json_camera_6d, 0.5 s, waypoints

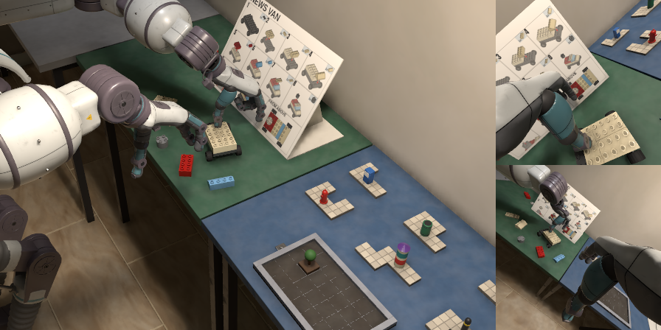R -169 -21 1289, -1 74 67, 75 -44 49, 119, tips 21 -14 152, 30 130 154, 6 130 155. L -21 -123 1674, -6 74 67, -95 17 -28, 65, tips 20 2 152, 21 -113 155, 9 -55 93. Camera 1103, 2 -74 -67
{"right": {"position": [-0.169, -0.021, 1.289], "rotation": [-0.659, -0.514, 0.549, 0.752, -0.437, 0.493], "gripper": 0.119, "thumb": [0.021, -0.014, 0.152], "index": [0.030, 0.130, 0.154], "middle": [0.006, 0.130, 0.155]}, "left": {"position": [-0.021, -0.123, 1.674], "rotation": [0.319, 0.649, -0.691, -0.946, 0.169, -0.278], "gripper": 0.065, "thumb": [0.020, 0.002, 0.152], "index": [0.021, -0.113, 0.155], "middle": [0.009, -0.055, 0.093]}}

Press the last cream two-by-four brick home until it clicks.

{"right": {"position": [-0.166, -0.020, 1.290], "rotation": [-0.658, -0.515, 0.548, 0.752, -0.435, 0.495], "gripper": 0.119, "thumb": [0.021, -0.014, 0.152], "index": [0.030, 0.130, 0.154], "middle": [0.006, 0.130, 0.155]}, "left": {"position": [-0.026, -0.127, 1.670], "rotation": [0.314, 0.652, -0.690, -0.949, 0.206, -0.237], "gripper": 0.053, "thumb": [0.024, -0.010, 0.154], "index": [0.021, -0.113, 0.155], "middle": [0.009, -0.055, 0.092]}}
